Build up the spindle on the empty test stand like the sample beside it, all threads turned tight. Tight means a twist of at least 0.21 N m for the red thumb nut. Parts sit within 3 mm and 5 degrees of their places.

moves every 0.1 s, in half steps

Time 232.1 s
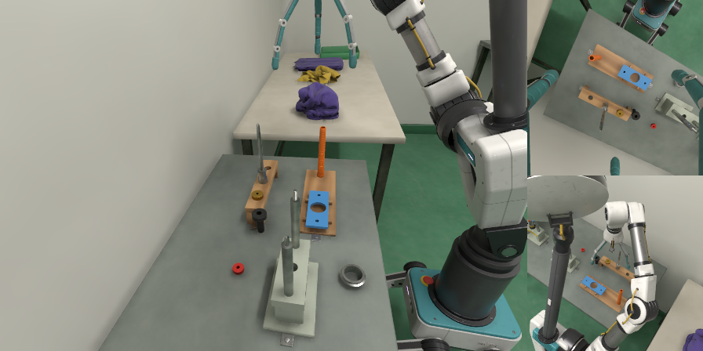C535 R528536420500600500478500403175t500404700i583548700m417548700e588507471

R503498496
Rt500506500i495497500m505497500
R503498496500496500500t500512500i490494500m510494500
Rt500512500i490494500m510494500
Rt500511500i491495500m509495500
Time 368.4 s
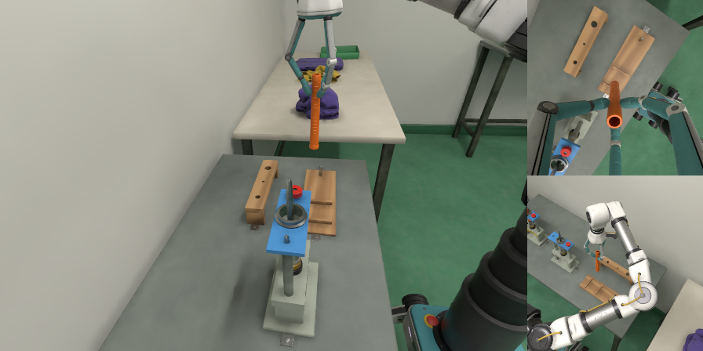C535 R526548398500600500598500481015t500485699i512507699m490506699e580496468

R466434374e436450407
R466434374
R466434374
R466434374
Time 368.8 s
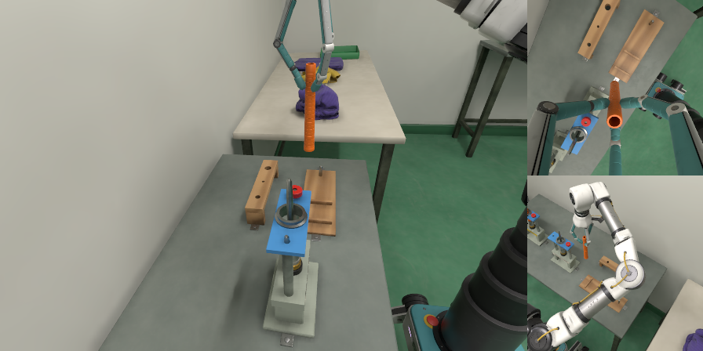C535 R520538378501600500598499480015t500485699i512507699m490506699e569488451

R466434374
R466434374
R467434375
R467434375e479454369
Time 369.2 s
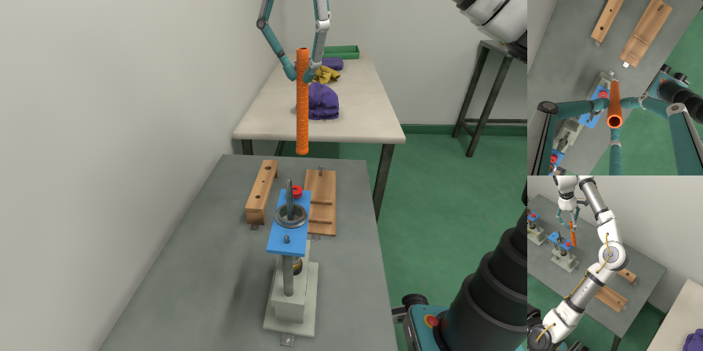C535 R514527359501600500598499480015t500485699i512507699m490506699e562481431

R466436374e492450364
R467438377
R471450389499502503500
R476468406
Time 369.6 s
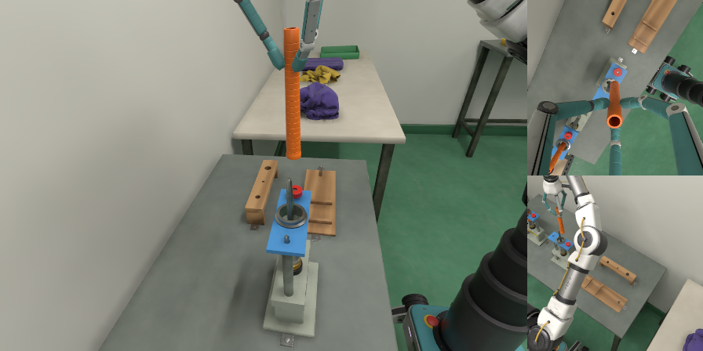C535 R508518340501600500598499480015t500485699i512507699m490506699e560474409

R484498439
R491520466
R498524488
hold
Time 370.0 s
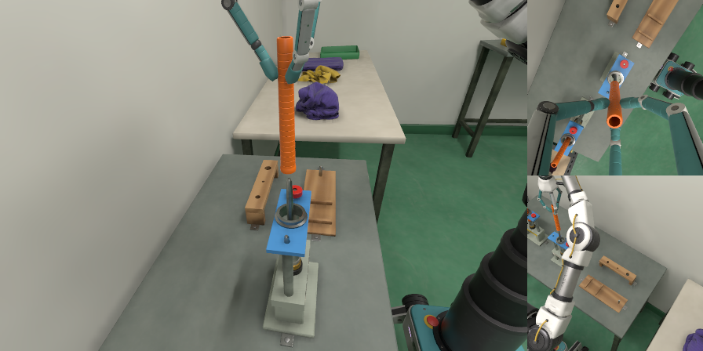C535 R506520334500600500598500479015t500485699i512507699m490506699e559475401

hold
hold
hold
hold
R503508496
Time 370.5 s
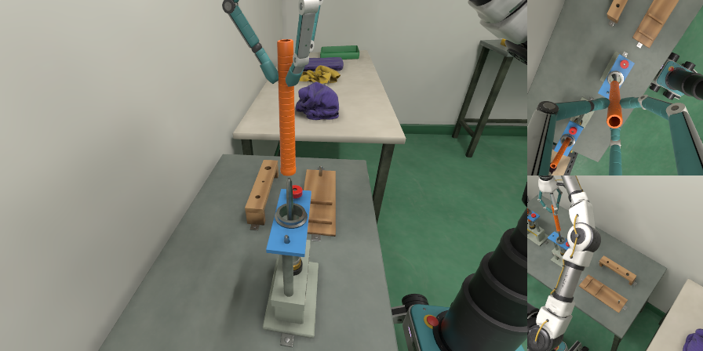C535 R506521334500600500598500479015t500485699i512507699m490506699e559476402

R503518496t500509497i488490495m512492495
R503530496
R504538498
R504554498
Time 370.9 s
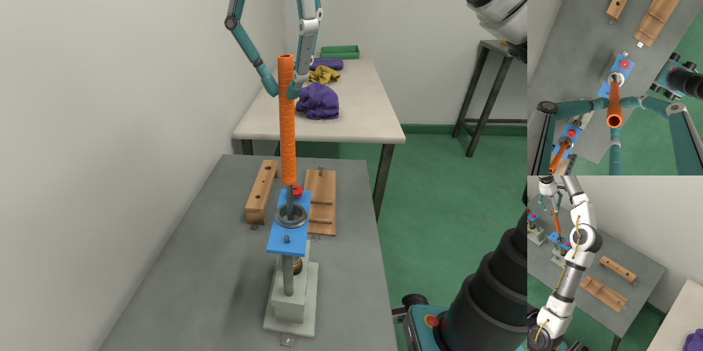C535 R506526334500600500598500479015t500484699i512506699m490506699e558477403

R504570498
R503590496
R503600496
R505606497
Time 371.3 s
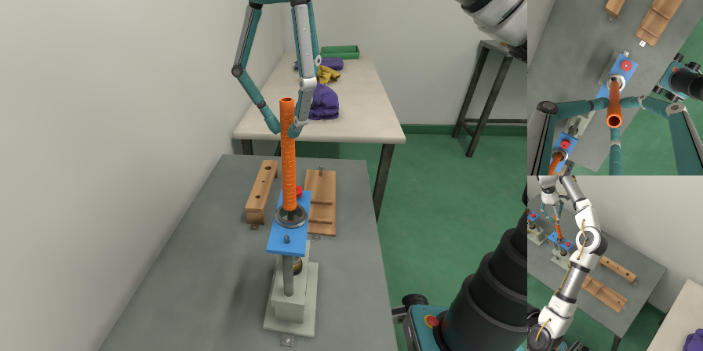C535 R506540334500600500598500479015t500484699i512506699m490506699e555482407

R505606497
R505604497
R504594498t500510497i488492495m511492495
R504574498
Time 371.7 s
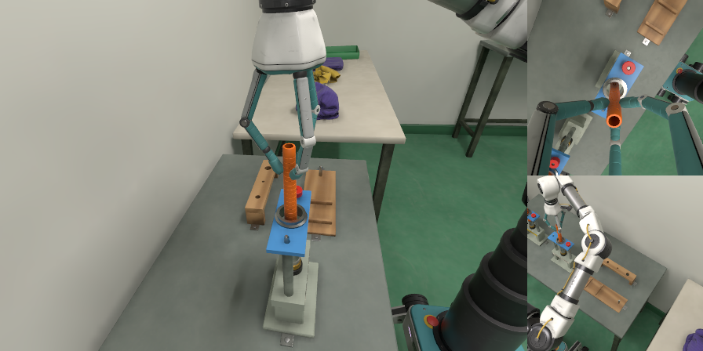C535 R507557334500600500598500479015t500484699i512506699m490506699e552489411

R503550496
R503528496
R503512496
hold
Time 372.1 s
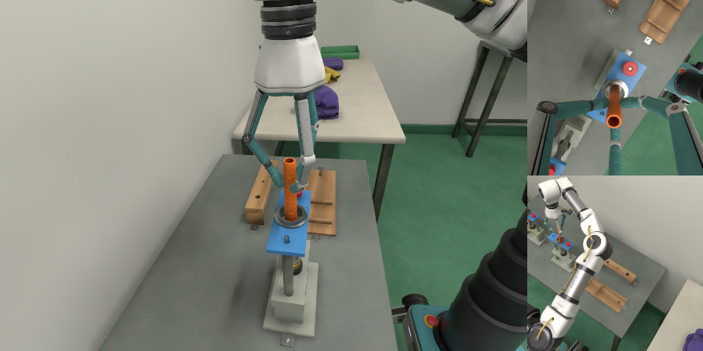C535 R507561334500600500598500479015t500484699i512506699m490506699e551492412

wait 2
Rt500505499i494496498m505496498
R502504499502498499500t500501500i500500501m500500501
Rt500499500i501500500m499500500
Rt500498500i501501500m499501500
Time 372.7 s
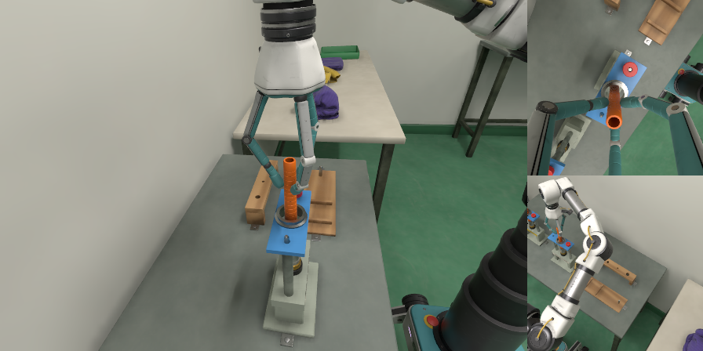C535 R507562334500600500598500480018t500482699i513507699m488506699e551493412

R503500496i502501499m498501499
R503494496t500498500i503501500
R503476496t500491500i508505500m490506500
R503454496500502500500t500486501i512507501m486509501
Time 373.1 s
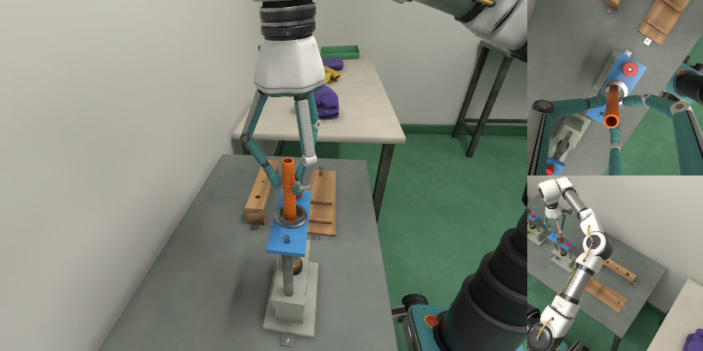C535 R507560334500600500598500480031t500476699i519510699m482510699e551492411

R503430496t500482501i516509501m483510501
R505416497t500485500i515509500m485509500
R511406499t500492500
R521408501m495503500
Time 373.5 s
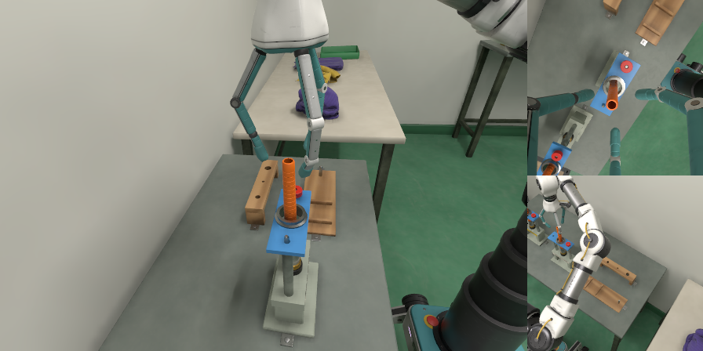C535 R508548334500600500598500479069t500459700i535520699m465520699e553487410

R547420503i501501500e524456512
R575436506e527458531
R601456508e529462546
R611472510e527470551
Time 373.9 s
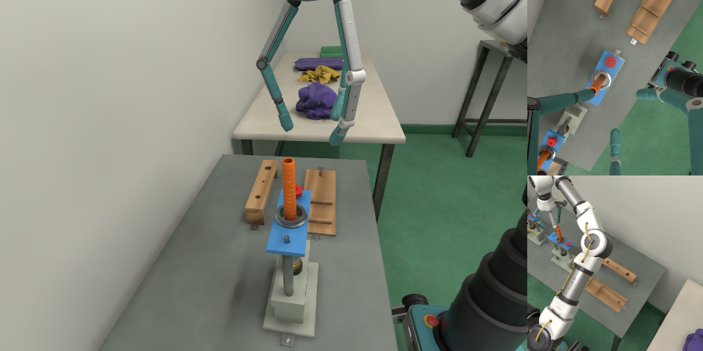C535 R519538335500600500598500479070t500459700i536521699m464521700e557480413

R601484508
R581488508
R553494502
R527496500
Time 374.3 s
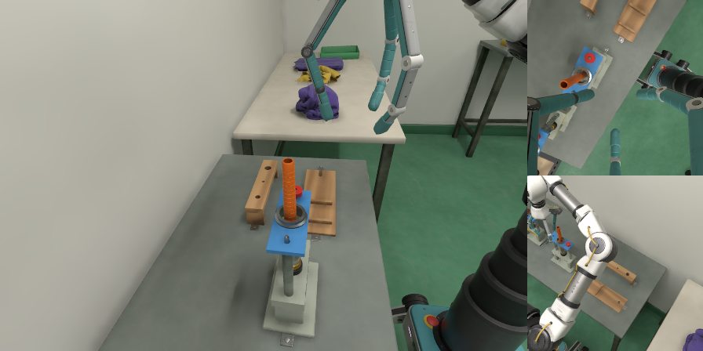C535 R531536337500600500598500479070t500459700i536521699m464521700e561477419

hold
hold
hold
R484506490
R464514483
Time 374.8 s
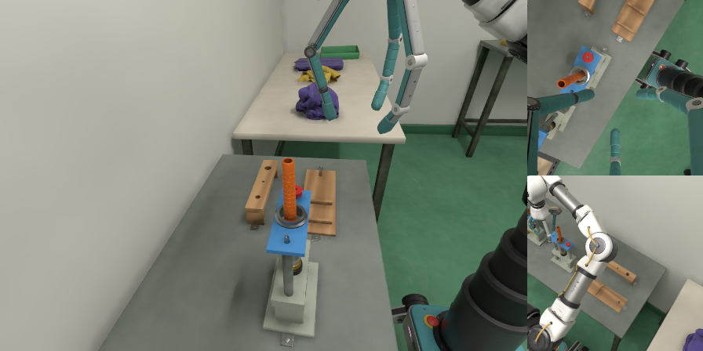C535 R531536337500600500598500479070t500459700i536521699m464521700e561477419

R433524472
R413532464
R411542463
R419552466
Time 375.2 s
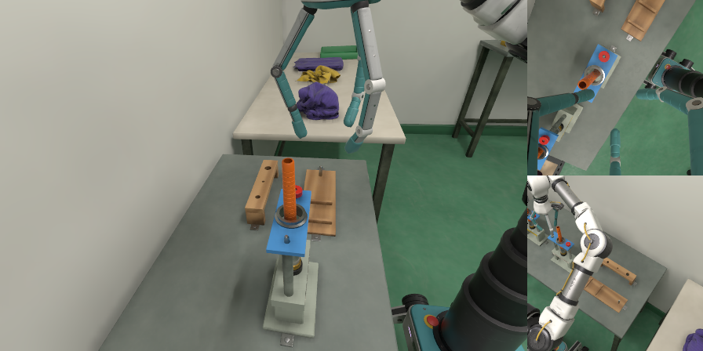C535 R519541332501600500598499479070t500459700i536521699m464521700e556481411

R444566475
R468574485
R487580493
R496582497
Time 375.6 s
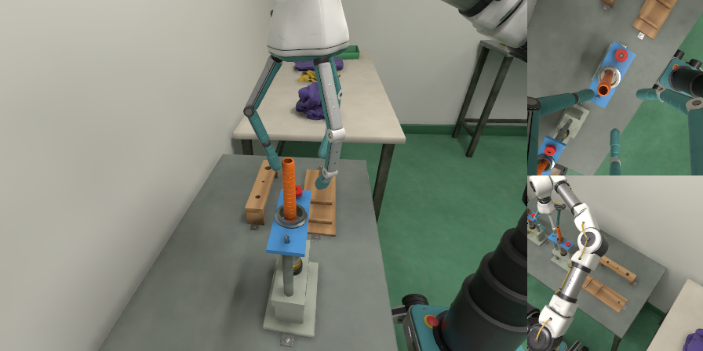C535 R512552329501600500598499479070t500459700i536521699m464521700e553487408

R502584499
R504584498
R504578498
R504566498
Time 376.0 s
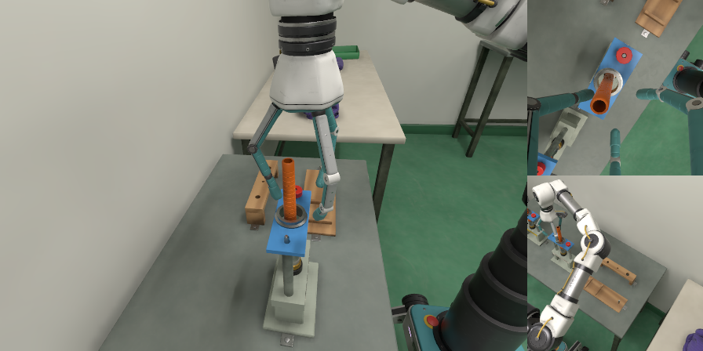C535 R512566329500600500598500479070t500459700i536521699m464521700e550493409

R503542496
hold
hold
hold
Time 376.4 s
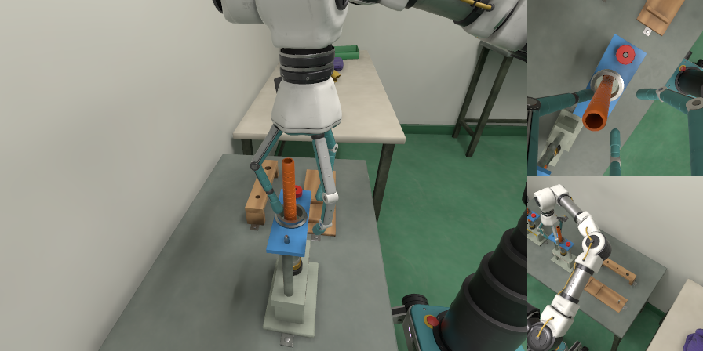C535 R512571329500600500598500479070t500459700i536521699m464521700e549496410

hold
R504498500
R508498503
R511498503
R511498503
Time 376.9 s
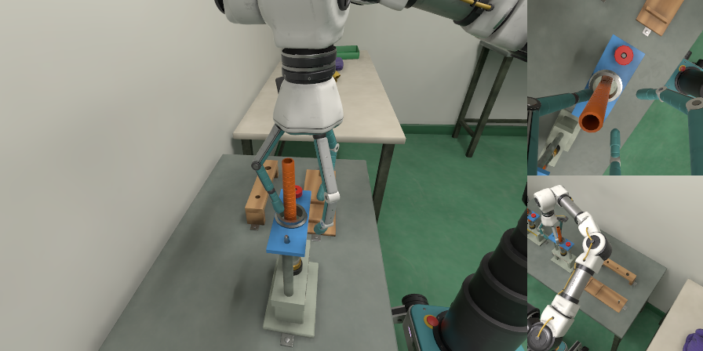C535 R512572330500600500598500479070t500459700i536521699m464521700e550496410

R510498502
R507498501
R507498501
hold
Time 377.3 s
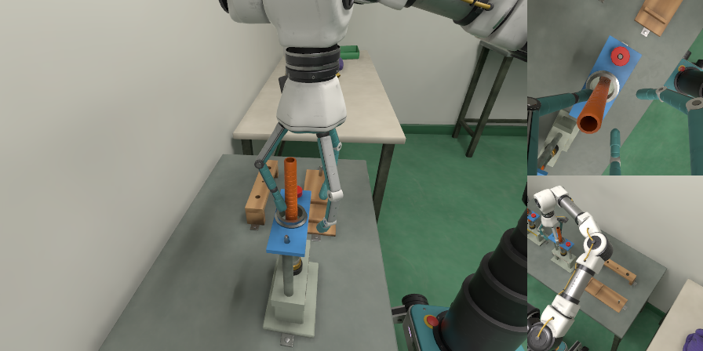C535 R513572330500600500598500479070t500459700i536521699m464521700e550496411

hold
Rt500500499
hold
R500500496
R497498495
R495498494
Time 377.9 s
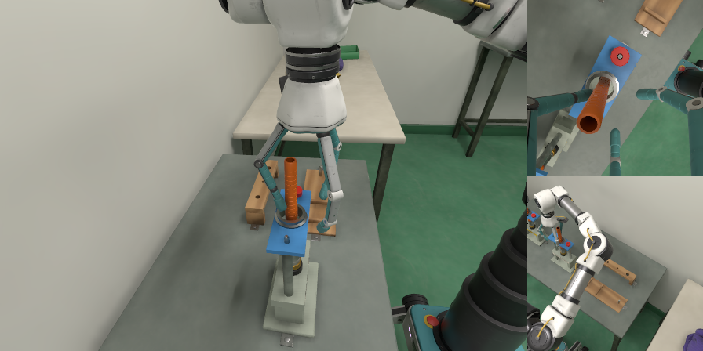C535 R513572330500600500598500479070t500459699i536521699m464521700e550496411

R494498492
R494498492
Rt500500501
hold
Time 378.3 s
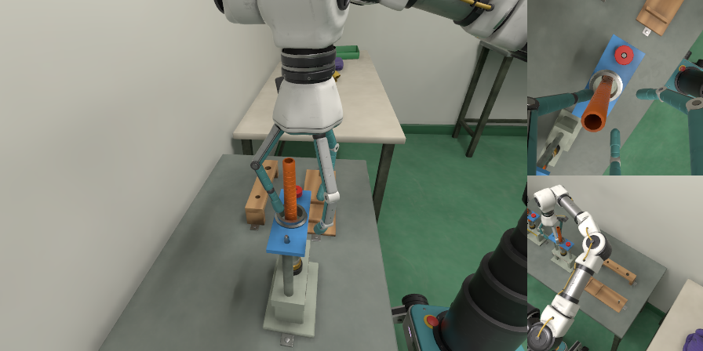C535 R512571330500600500598500479070t500459699i536521699m464521700e549496410

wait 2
R500488496
R496474493
R496448493
R497426495
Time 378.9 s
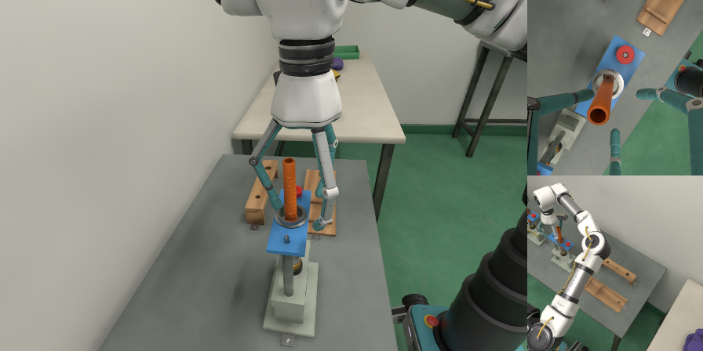C535 R511568329500600500598500479070t500459700i536521699m464521700e550495409

R501406497
R504394498e519454488
R504390498e522450486
R509390500
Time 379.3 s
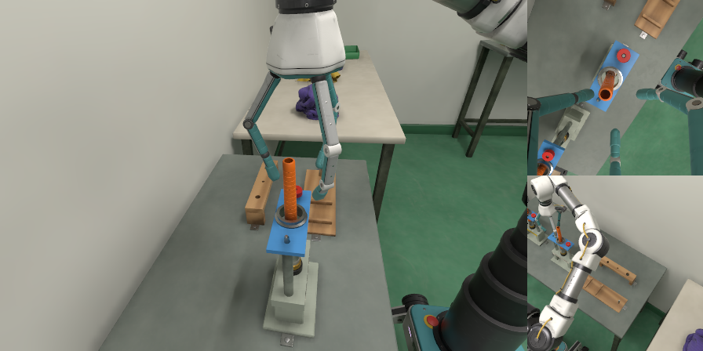C535 R511553329500600500598500479070t500459700i536521699m464521700e553488408

R531402507
R557418518
R583442529
R597462535
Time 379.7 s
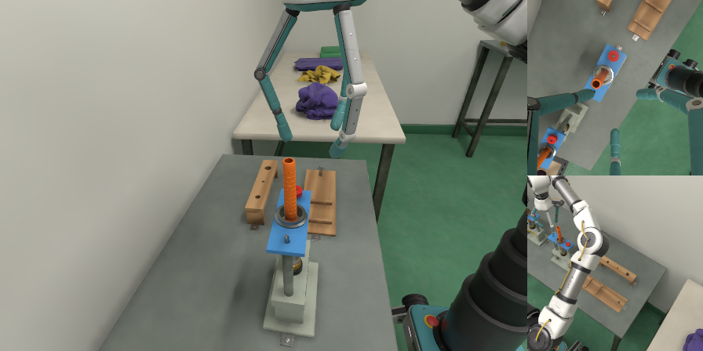C535 R518539331500600500598500479070t500459700i536521699m464521700e557480411

R594478532500500500500
R576486526
R550492514
hold
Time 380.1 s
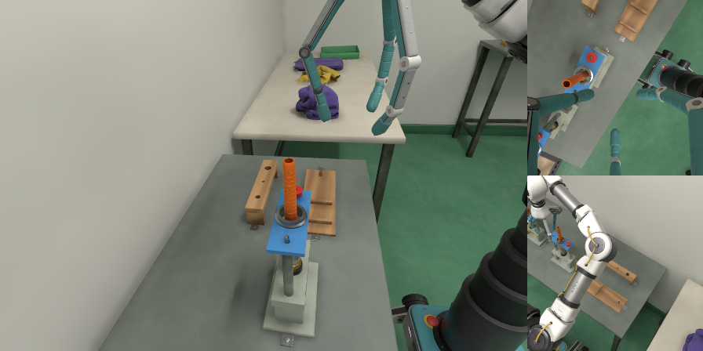C535 R531536337499600500598501479070t500459700i536521699m464521700e560477419

hold
hold
hold
hold
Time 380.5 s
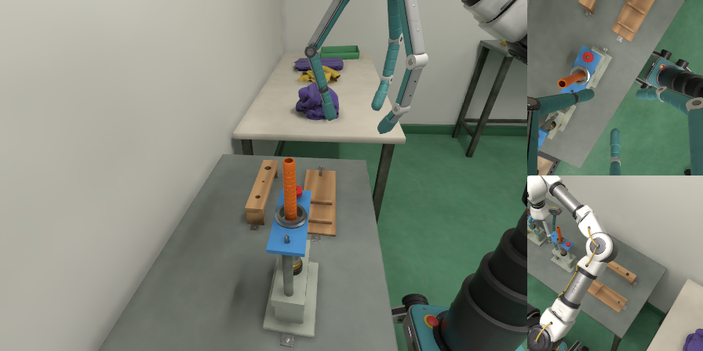C535 R532536337500600500598500479070t500459700i536521699m464521700e561477420

hold
hold
hold
hold
